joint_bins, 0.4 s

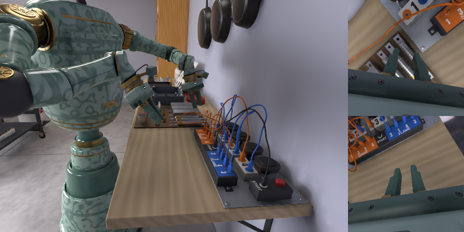R joints 64 42 -77 134 64 -106 106, 436 -119 991, 60 13 -79, 21 -98 -1, 21. L joints 67 58 -77 117 82 -92 61, 466 264 941, 32 1 -95, -44 -89 -16, 30. Torso joints 370. Base. Camera 688 -641 1214, -34 88 -34, 93 37 3

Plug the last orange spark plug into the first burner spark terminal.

128 128 128 128 128 128 128 47 143 137 121 106 174 87 82 69 128 128 128 128
